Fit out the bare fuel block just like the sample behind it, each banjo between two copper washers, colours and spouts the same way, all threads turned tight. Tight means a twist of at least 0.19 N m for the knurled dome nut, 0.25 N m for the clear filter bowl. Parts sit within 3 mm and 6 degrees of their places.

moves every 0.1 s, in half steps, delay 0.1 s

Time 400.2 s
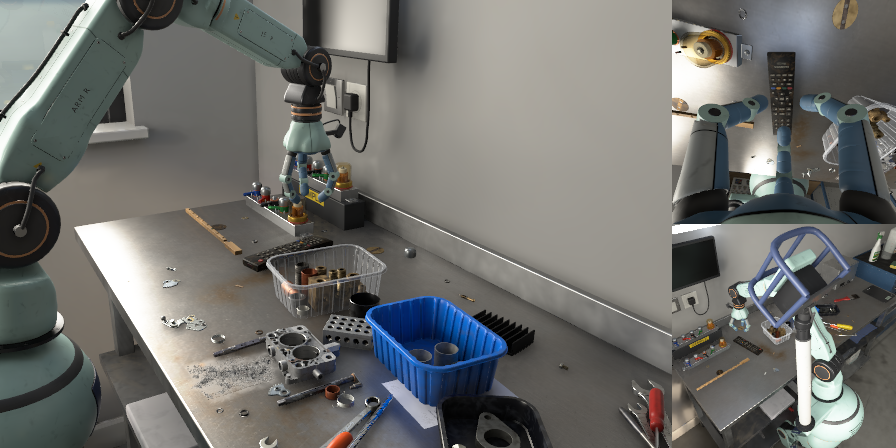C520 R489594549500600500532500405041t500471646i525514646m475515646e430500493

R589500491500414498500t500501501i499499501m501499501
R589502491498414498500t500503499i496498499m504498499
R593504491498412498500t500499501i501501501m499501501
R591510491500414498500t500499500i500500501m500500501
R587520490500412498500i501501501
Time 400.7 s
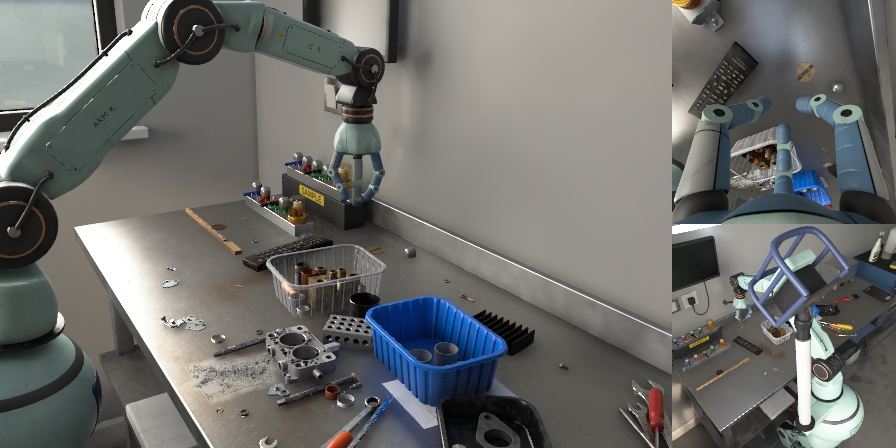C520 R514594546500600500591500458033t500476646i521512646m479512646e445513496

R581530492500414498500
R571550493500414498500
R555566493500418498500
R530570499498438498500
R510562499498464498500
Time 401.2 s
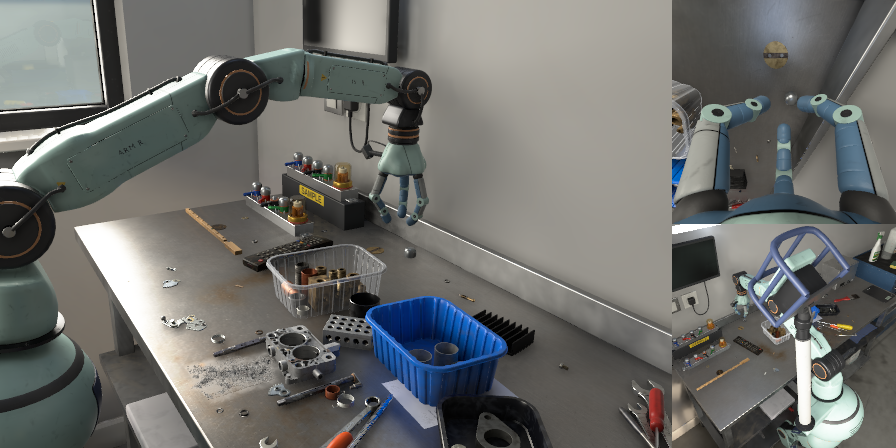C520 R534605544499600500593500537036t500474646i522513647m478513647e460536499

R502538500500484498500
R500512500
R500500500500500500500
hold
hold
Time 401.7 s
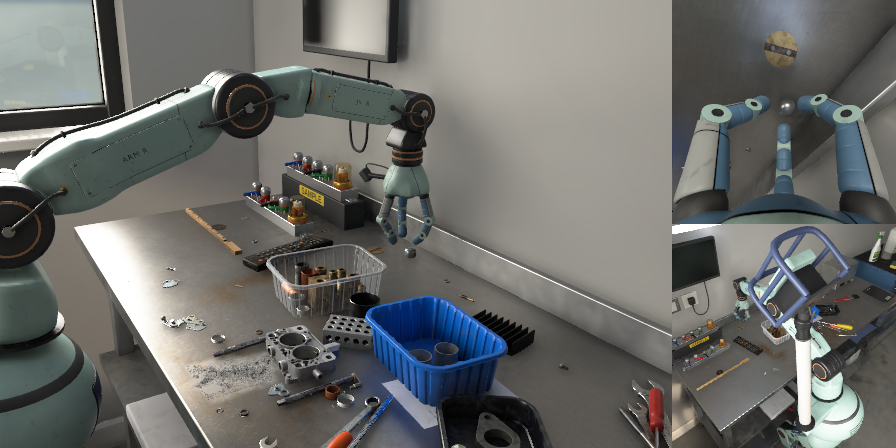C520 R536614544500600500585500552036t500474646i522513647m478513647e461540500

R508514499
R515530495
R511536495
R504532498
R500518500
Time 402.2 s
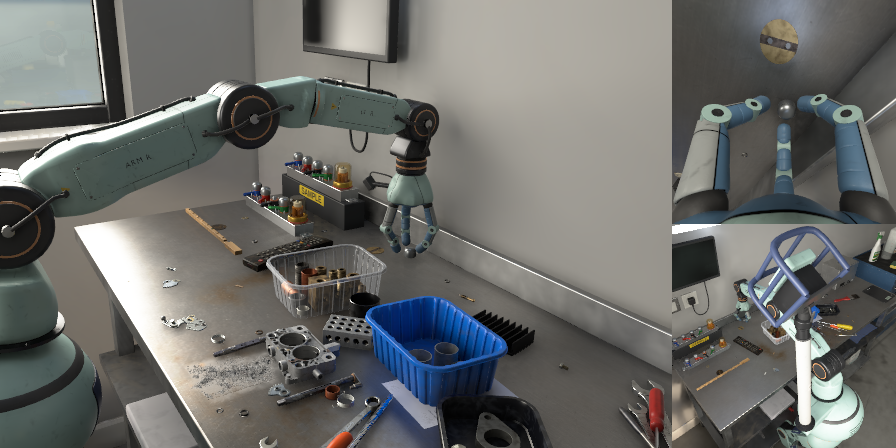C520 R538619543500600500585500552036t500474646i522513647m478513647e463545500

R500506502
hold
Rt500505500i495497499m505497499
hold
Ri495497500m505497500
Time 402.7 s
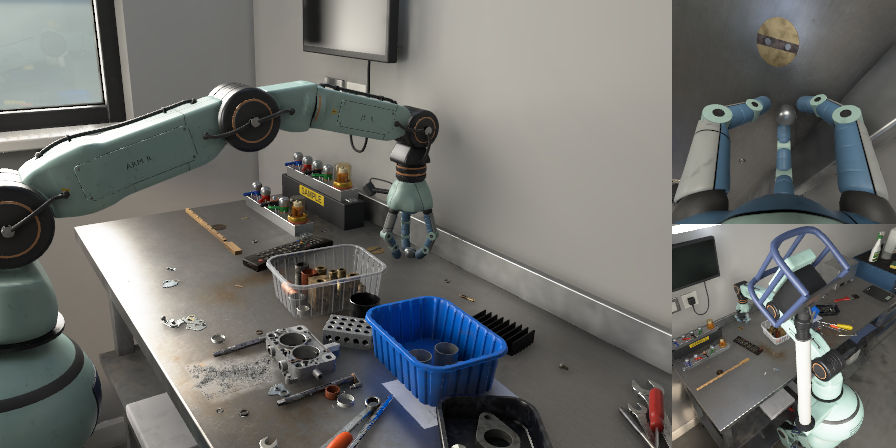C520 R538621543500600500585500552032t500476646i521512647m480512647e463545500

Rt500505500i496498500m504498500
Rt500505500i496498500m504498500
Ri500499500m501500500
Rt500505500
Rt500505500
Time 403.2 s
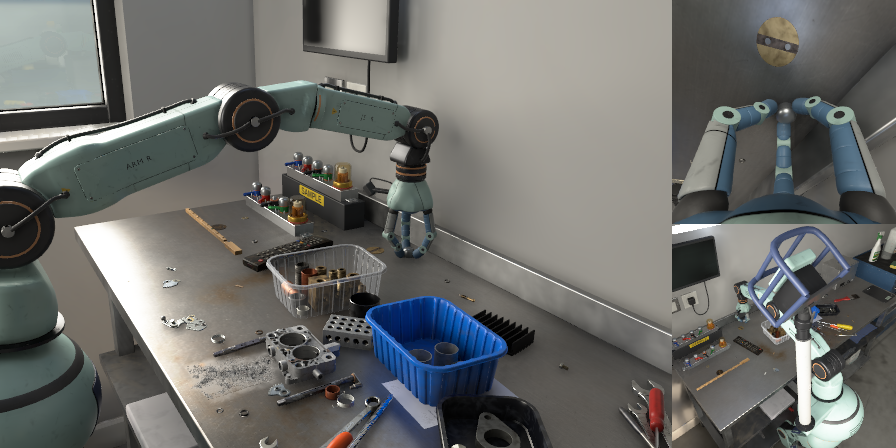C520 R538621543500600500585500552022t500483646i517510647m483510647e463545500

hold
Rt500501499i495498498m505497498
Rt500503498i490495496m510494496
hold
Rt500504498i492497497m508496496
